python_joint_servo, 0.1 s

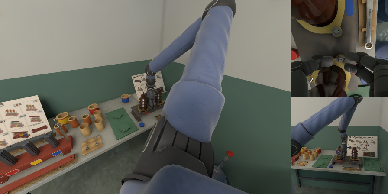R joints 16 127 -55 119 -44 16 -31, 325 -784 76, 1 0 -100, -69 72 0, 24, tips 0 -24 158, 15 22 160, -15 23 160. Torso joints 612. Base. Head -68 32. Camera 86 -92 641, 32 -78 -53, -93 -38 0
arm.servo_j([0.286, 2.222, -0.963, 2.084, -0.762, 0.278, -0.541])
arm.gripper.move(0.024)
arm.move_thumb(0.000, -0.024, 0.158)
arm.move_index(0.015, 0.022, 0.160)
arm.move_middle(-0.015, 0.023, 0.160)
torso.move(0.612)
base.move(0.000, 0.000, 0.000)
head.move(-1.182, 0.557)

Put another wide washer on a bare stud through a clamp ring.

arm.servo_j([0.289, 2.231, -0.961, 2.088, -0.764, 0.285, -0.541])
head.move(-1.180, 0.558)
